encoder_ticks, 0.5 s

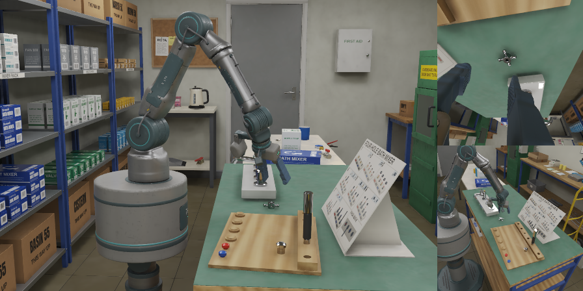R joints 17 22 127 47 40 -116, 465 -11 122, 15 45 -88, -88 47 9, 70. Torso joints 175. Base. Camera 395 -1672 528, -6 98 -17, 100 6 0
2243,2294,3497,2581,2505,723,70,175,0,0,2048

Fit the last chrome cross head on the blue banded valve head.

2341,2513,3341,2542,2766,334,70,175,0,0,2048
